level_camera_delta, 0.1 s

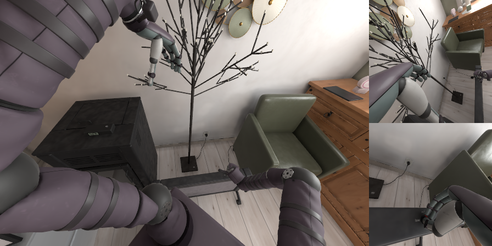R 352 992 414, 1 100 -1, 43 0 90, 3, tips 16 33 139, 22 51 140, 4 51 141, -13 44 136, -27 47 121. L -65 180 407, 0 100 0, -61 0 -79, 114, tips 15 24 137, 21 -109 141, 4 -109 141, -13 -110 136, -28 -111 118. Camera 1479, 0 71 71, 100 0 0

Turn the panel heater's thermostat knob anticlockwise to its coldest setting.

R497504495499486503497t501517494i498490496m501493497r500500500l500500500 L501500500500500500500
